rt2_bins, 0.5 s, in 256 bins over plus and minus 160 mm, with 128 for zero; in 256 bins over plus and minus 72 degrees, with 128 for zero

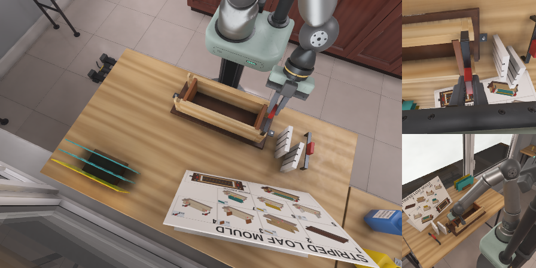R 381 239 156, 42 0 -91, 0 100 0, 11. Base. Camera 721 140 701, -31 -12 -94, -40 92 1

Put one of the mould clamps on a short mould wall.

0 128 129 108 128 128 128 254 128 128 128
